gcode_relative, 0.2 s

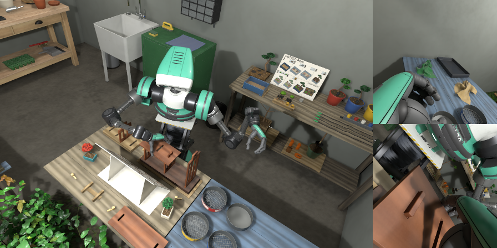R 401 18 976, 12 36 -93, -95 32 -1, 96, tips 14 -19 119, 19 114 119, 4 112 122, -13 110 120, -28 102 104. L 388 534 1170, 78 -24 -58, -37 -92 -11, 29, tips 15 -24 124, 21 -69 125, 4 -69 125, -12 -69 122, -28 -72 109. Base. Camera 1291 350 2112, -71 -15 -69, -28 96 9

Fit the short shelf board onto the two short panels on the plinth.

T1 G91 G1 X0.3 Y0.0 Z1.4 A0.8 B-0.1 C0.0 S96.0
T2 G91 G1 X0.0 Y0.0 Z0.0 A0.0 B0.0 C0.0 S29.9
